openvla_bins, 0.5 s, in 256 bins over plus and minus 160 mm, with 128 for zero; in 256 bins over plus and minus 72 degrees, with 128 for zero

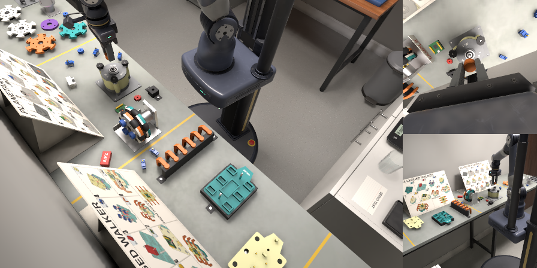R -313 -270 921, -5 53 84, -59 -70 41, 27. Base. Camera 1669, 6 -54 -84

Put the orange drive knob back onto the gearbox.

128 131 132 128 128 128 1 128 128 128
